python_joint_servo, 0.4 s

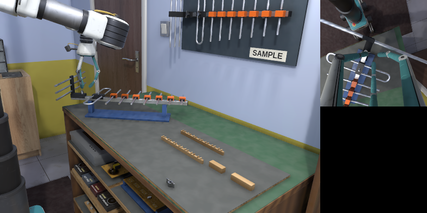R joints 70 19 -86 115 76 -94 58, 416 78 144, -9 4 -100, 80 60 -4, 33, tips 0 -26 199, 18 11 199, -18 11 199. Torso joints 487. Base. Camera -57 -1120 453, 58 75 -32, 79 -61 2
arm.servo_j([1.218, 0.323, -1.493, 2.015, 1.330, -1.633, 1.020])
arm.gripper.move(0.033)
arm.move_thumb(0.000, -0.026, 0.199)
arm.move_index(0.018, 0.011, 0.199)
arm.move_middle(-0.018, 0.011, 0.199)
torso.move(0.487)
base.move(0.000, 0.000, 0.000)

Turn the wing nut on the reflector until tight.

arm.servo_j([1.223, 0.378, -1.471, 1.992, 1.457, -1.572, 0.459])
arm.gripper.move(0.031)
arm.move_thumb(0.000, -0.022, 0.200)
arm.move_index(0.019, 0.011, 0.199)
arm.move_middle(-0.019, 0.011, 0.199)
